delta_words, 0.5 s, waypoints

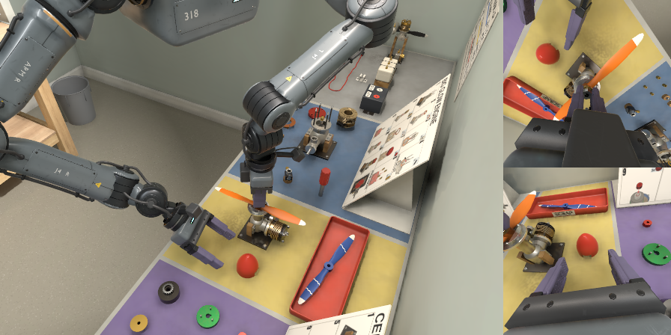R -53 782 500, 77 59 -24, -30 0 -95, 76. L 33 708 597, 0 100 0, -6 0 100, 16. Base. Camera 838, 1 71 71, 100 -2 0

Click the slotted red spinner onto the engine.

R right 0 L near 1 cw 58 close 16
